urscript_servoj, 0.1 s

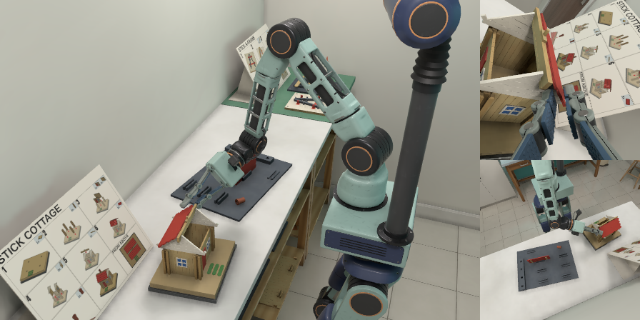R joints 14 39 2 130 98 63 -45, 486 157 159, 39 83 -41, 64 8 77, 14. Torso joints 429. Base. Camera -66 1172 1023, 31 -79 -53, -93 -36 0
servoj([0.2471, 0.6888, 0.0403, 2.2623, 1.7048, 1.0921, -0.7900])
rq_move(229)
set_torso([0.429])
set_base([0.000, 0.000, 0.0000])

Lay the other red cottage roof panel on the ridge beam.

servoj([0.2643, 0.6734, 0.0289, 2.2745, 1.6788, 1.1048, -0.7849])
